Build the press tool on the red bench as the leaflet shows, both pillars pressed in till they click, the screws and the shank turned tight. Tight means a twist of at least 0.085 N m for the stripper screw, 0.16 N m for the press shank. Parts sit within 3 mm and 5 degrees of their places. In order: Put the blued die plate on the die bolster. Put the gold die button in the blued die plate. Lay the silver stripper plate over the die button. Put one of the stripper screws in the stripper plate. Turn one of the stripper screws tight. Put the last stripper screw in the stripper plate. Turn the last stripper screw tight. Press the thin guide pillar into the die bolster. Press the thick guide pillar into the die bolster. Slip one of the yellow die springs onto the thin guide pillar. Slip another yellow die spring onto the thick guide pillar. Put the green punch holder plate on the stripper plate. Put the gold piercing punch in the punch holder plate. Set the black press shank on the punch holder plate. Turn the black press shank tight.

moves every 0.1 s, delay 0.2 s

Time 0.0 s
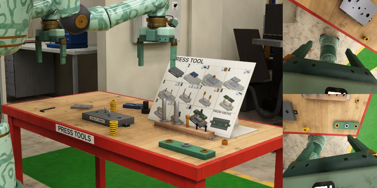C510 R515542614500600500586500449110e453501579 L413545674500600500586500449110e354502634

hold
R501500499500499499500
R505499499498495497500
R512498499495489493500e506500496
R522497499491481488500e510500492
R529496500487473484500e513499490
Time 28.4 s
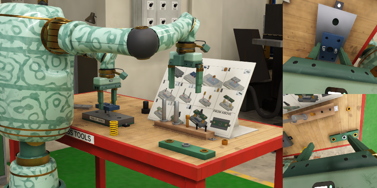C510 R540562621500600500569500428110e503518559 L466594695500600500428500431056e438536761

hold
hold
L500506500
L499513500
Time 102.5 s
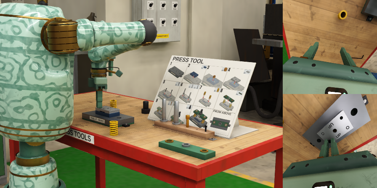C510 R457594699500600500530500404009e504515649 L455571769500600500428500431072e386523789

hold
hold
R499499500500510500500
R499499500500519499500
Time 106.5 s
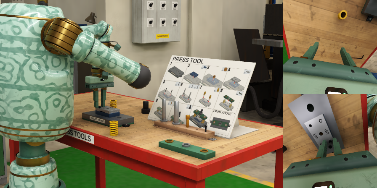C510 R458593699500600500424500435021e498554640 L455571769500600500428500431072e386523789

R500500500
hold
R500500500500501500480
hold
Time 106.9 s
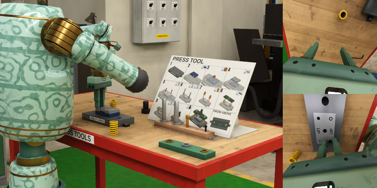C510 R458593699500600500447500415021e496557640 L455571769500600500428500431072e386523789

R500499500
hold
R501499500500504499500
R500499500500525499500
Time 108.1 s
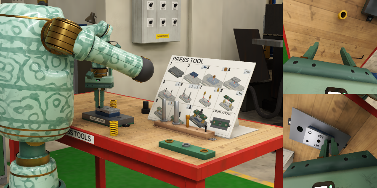C510 R458594699500600499403500524009e501547642 L455571769500600500428500431072e386523789

R499499500499559499500
R499499500499560499500
R499499500499560499500e504485503
R499499500499559499500
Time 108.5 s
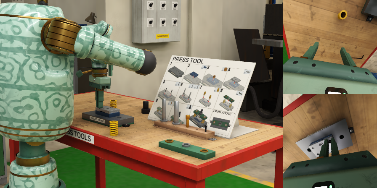C510 R458594699500600500457500591009e504540643 L455571769500600500428500431072e386523789

R500499500499560499500
R500500500500560499500e502485503
R500499499500560499500
R500499499500560500500
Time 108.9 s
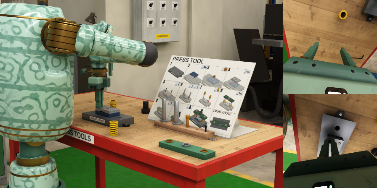C510 R458594699500600500544500590009e505533645 L455571769500600500428500431072e386523789

R499499499499559500500e501486503
R499499499499559499500
R499499500499560499500
R499499500500560500500e499485503
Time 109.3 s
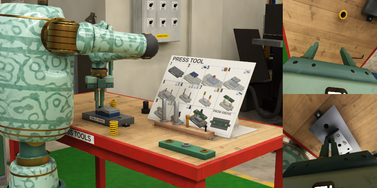C510 R458594699500600500598500522009e506526646 L455571769500600500428500431072e386523789

R499499499500559500500
R499499499500559499500
R499499500499560499500e497484505
R499499500499560499500
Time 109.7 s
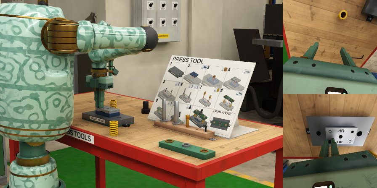C510 R457594699500600500578500437009e505519648 L456571769500600500428500431072e386523789

R499499500500555499500
R500499500500535499500
hold
R500499499500502500500
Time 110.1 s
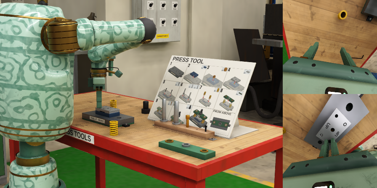C510 R457594699500600500502500400009e503512650 L455571769500600500428500431072e386523789

hold
R500499500500500500512
hold
hold
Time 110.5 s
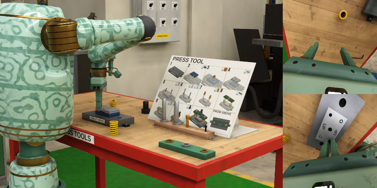C510 R457594699500600500491500400009e503511650 L455571769500600500428500431072e386523789

hold
R500499499500496500500
R500499499500478500500e503510497
R500500500501458501500
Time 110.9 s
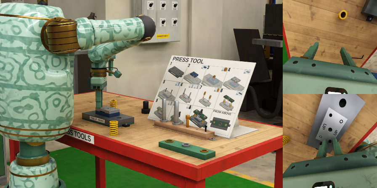C510 R457594699500600500492500400021e503511651 L455571769500600500428500431072e386523789

R500500500501449501500
R501500500500448500500
R500500500500448500500
R500500500500448501500
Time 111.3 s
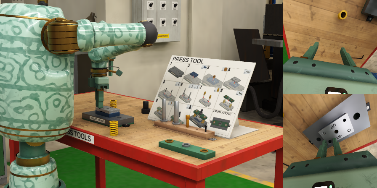C510 R457593699500600500551500414021e504516649 L455571769500600500428500431072e386523789

R500500500501448501500e502517495
R500500499501448501500
R500499499500448501500
R500499500500448500500
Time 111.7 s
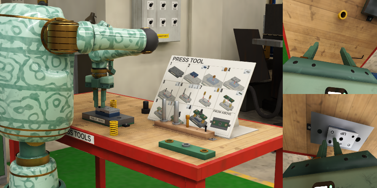C510 R458594699500600501597500475021e505522647 L455571769500600500428500431072e386523789

R500500500501448500500e499516497
R499500500501448501500
R500500499500448501500
R500500500501451500500
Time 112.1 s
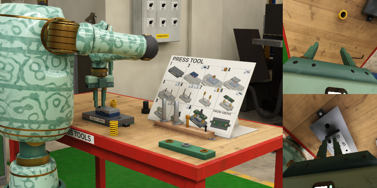C510 R458593699500600500586500551021e506528645 L455571769500600500428500431072e386523789

R499500500501469500500
R499500500500489500500
R500500499
hold
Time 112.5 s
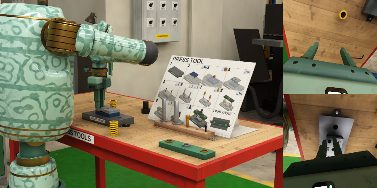C510 R458593699499600500545500589021e505533644 L455571769500600500428500431072e386523789

hold
hold
R499499500500500500480
hold
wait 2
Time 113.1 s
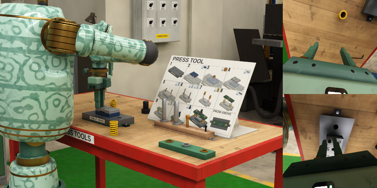C510 R458594699499600500545501589021e505532644 L455571769500600500428500431072e386523789

R500500500500513499500e500500500
R500500500500537499500
R500500500500553499500
R500500500500558499500
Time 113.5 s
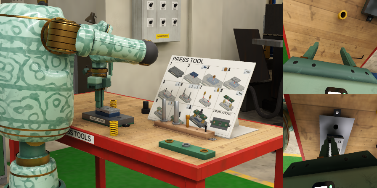C510 R458593699500600500552500586009e505532645 L455571769500600500428500431072e386523789

R500500500500558499500e501487503
R500500500499558500500
R499500500499558500500
R499499500500558499500e499484504
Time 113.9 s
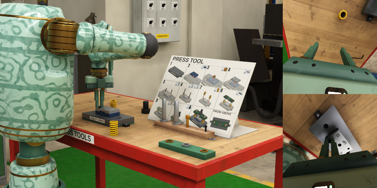C510 R458594699500600500598500520009e505526646 L455571769500600500428500431072e386523789

R499499499500558499500
R499499499500558499500
R499499500500545500500
R499499500500522500500
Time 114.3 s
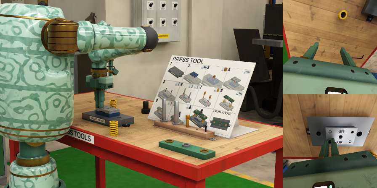C510 R458594699500600500578500438009e505519648 L456571769500600500428500431072e386523789

R499499500500506500500
hold
hold
R499499500500502500500e500503499
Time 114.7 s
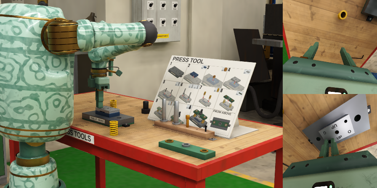C510 R457594699500600500547500412009e504515649 L455571769500600500428500431072e386524789

R499499500500505500500
R499499500500505500500
R499499500500504500500
hold
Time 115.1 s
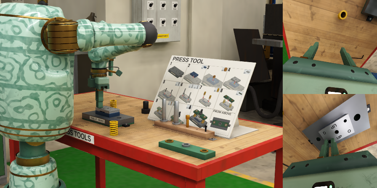C510 R457594699500600500544500410009e504516649 L455571769500600500428500431072e386523789

hold
R499499500500500500521
hold
hold
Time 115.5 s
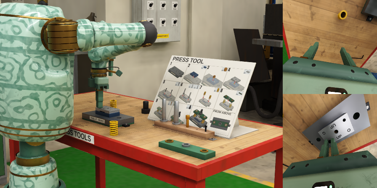C510 R457594699500600500541500409009e504516649 L455571769500600500428500431072e386523789

hold
R500498500
R500491500
R502483497500499500500
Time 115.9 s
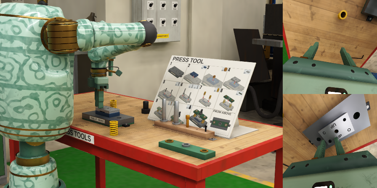C510 R457593699500600500541500409030e504515649 L455571769500600500428500431072e386523789

R514482485500492500500
R527486471500483500500
R537491460500477501500
R541495455500473501500e524508437
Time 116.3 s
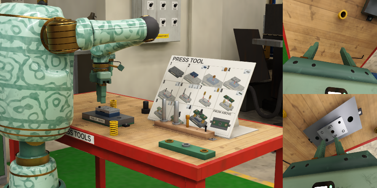C510 R461587695501600500549500413030e506511645 L455571770500600500428500431072e386523789

R543498453500471501500
R544500453500471500500
R547500454500471500500
R549500456499471500500
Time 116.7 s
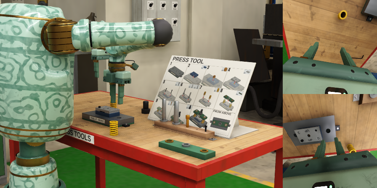C510 R480585676499600501579501439030e516513619 L455571769500600500428500431072e386523789

R551500459499471500500
R553500462500470500500
R555501465500470500500
R557500468500471500500
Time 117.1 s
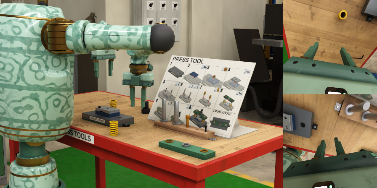C510 R502585658500600501598501478030e516517591 L455571769500600500428500431072e386523789

R559500471500471499500
R561500474500471499500
R562501476500471499500
R561502478501472499500
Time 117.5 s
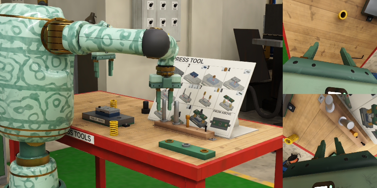C510 R527585645499600500598501522030e512520575 L455571769500600500428500431072e386523789

R557504479501474499500
R550506481500477499500
R537510486500483499500
R523513492500490499500
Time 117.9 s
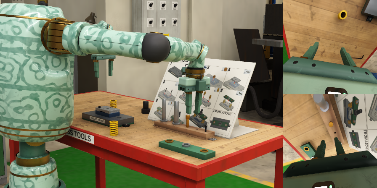C510 R552586636499600501581501558030e511523575 L455571769500600500428500431072e386523789

R511509496500495498500
hold
hold
hold
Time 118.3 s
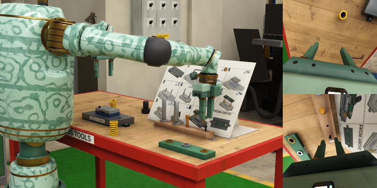C510 R560590633499600500572500569030e512526579 L456571769500600500428500431072e386523789

R500508500
R500515500
R500517500
R500514500
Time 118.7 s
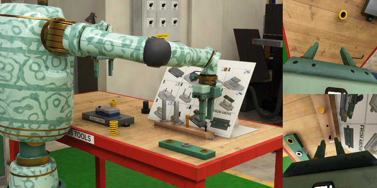C510 R560592633500600500572500569030e512526579 L455571769500600500428500431072e386523789

R499508500
hold
hold
R500500500
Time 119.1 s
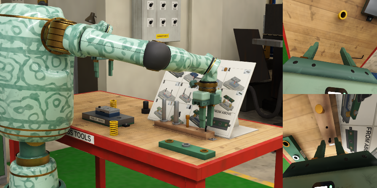C510 R560597633500600500572500569030e512529580 L455571769500600500428500431072e386523789

R500500500500500500470
hold
hold
hold
R500497500
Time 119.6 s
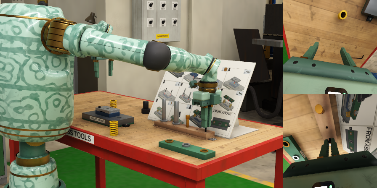C510 R561597633500600500572500569009e512529580 L455571769500600500428500431072e386523789

R500487500
R498477500500499500500
R490476503500492500500
R480479506500483501500
R466484512500470501500
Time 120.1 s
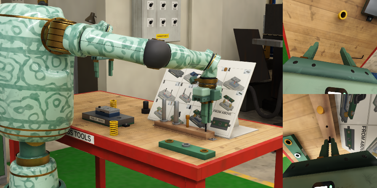C510 R560592633500600500572500569009e512527579 L456571769500600500428500431072e386523789

R455488516500459501500
R447491519500453501500
R444493520500450501500e499498497
R444495521500449501500
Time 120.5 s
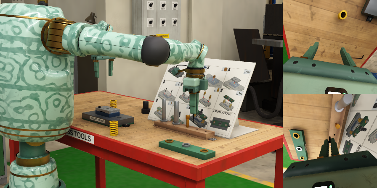C510 R547585638501600500538500593009e511525575 L455571769500600500428500431072e386523789

R446495523501449502500
R448495527501449502500
R450495530500449501500
R453495533500449501500
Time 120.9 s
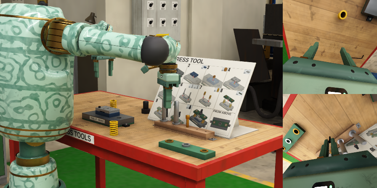C510 R524582647501600500464501593009e511525576 L455571769500600500428500431072e386523789

R455495536501450501500
R458495539501450501500
R460494541501450501500
R461494544501449501500
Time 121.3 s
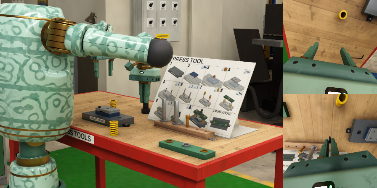C510 R503580661501600500409501542009e515528590 L455571769500600500428500431072e386523789

R463496544501450501500
R466499542501454501500
R470502537501459500500
R478507527501470500500
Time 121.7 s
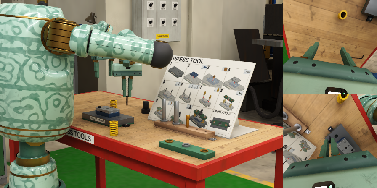C510 R486578680500600499406500467009e516531615 L455571769500600500428500431072e386523789

R486510517501482500500
R493508508501492501500
R498503502501498500500
hold
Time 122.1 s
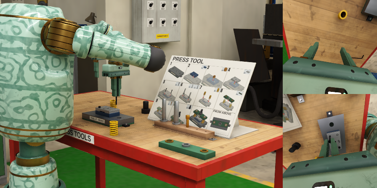C510 R475581692500600499431500428009e511537630 L455571769500600500428500431072e386523789

R500499499
R500500499
R501505499
R501510498499500499500
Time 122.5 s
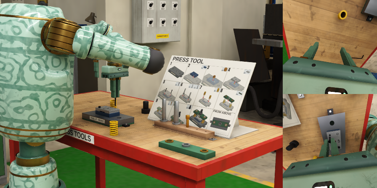C510 R475582693500600500432501426009e510538630 L455571769500600500428500431072e386523789

R500509499
R500505500
R500503500
R500502499
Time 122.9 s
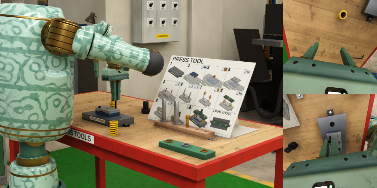C510 R475585692501600499432500426009e510540630 L455571769500600500428500431072e386523789

hold
R500500500
R500500500
hold
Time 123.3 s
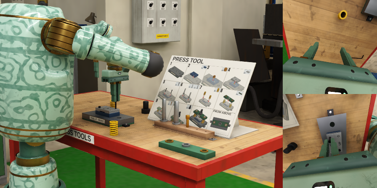C510 R475586692501600499432500427009e509541630 L455571769500600500428500431072e386523789

R499501500
R499509499
R499517499e494517497
R500516500e494518496
R500511500
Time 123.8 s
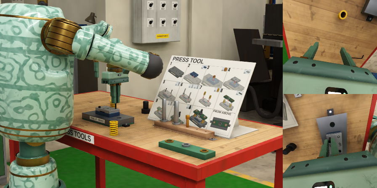C510 R475589692501600499432500427009e509542630 L455571769500600500428500431072e386523789

hold
R500503500
hold
hold
R501502500500525500500
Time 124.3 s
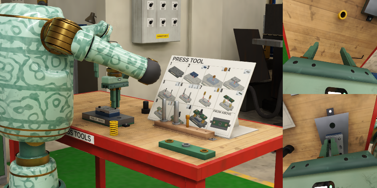C510 R475592692501600499432500427009e507547629 L455571769500600500428500431072e386523789

R501502500500549499500
R501502500500558499500
R501501500500560499500e505487500
R501501499500561499500
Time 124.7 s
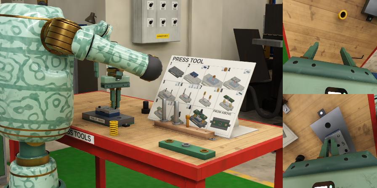C510 R475592692501600499406501465009e508544629 L455571769500600500428500431072e386523789

R501500499500560498500
R501500499499560498500e503486503
R500500499499560499500
R500500499500559499500
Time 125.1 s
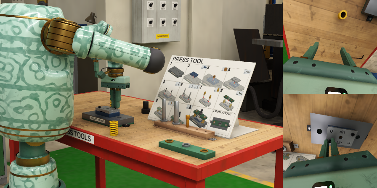C510 R475592692501600500414501551009e511538629 L455571769500600500428500431072e386523789

R500500500500559499500
R500500500499559499500
R500500500499560499500e501487504
R500500500500559499500
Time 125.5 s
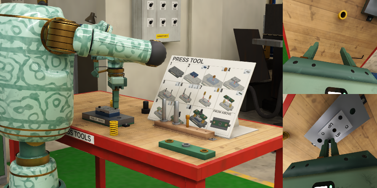C510 R475592692500600500486500599009e512532630 L455571769500600500428500431072e386523789

R500500500500559499500
R499500500499559499500
R499500500499559499500
R499500500500559499500e500489503
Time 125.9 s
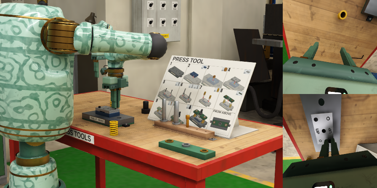C510 R475592692500600500569500572009e512526631 L455571769500600500428500431072e386523789

R500500500500559499500
R500500500500560499500
R500500500500560499500
R500500500500559499500
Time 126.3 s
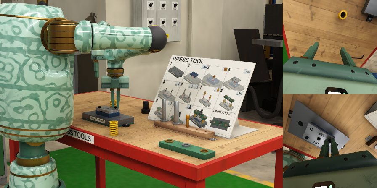C510 R475593692501600500600499492009e512520633 L455571769500600500428500431072e386523789

R500500500500559500500
R500500500500559500500
R500500500499559499500e497487505
R500500500499560499500
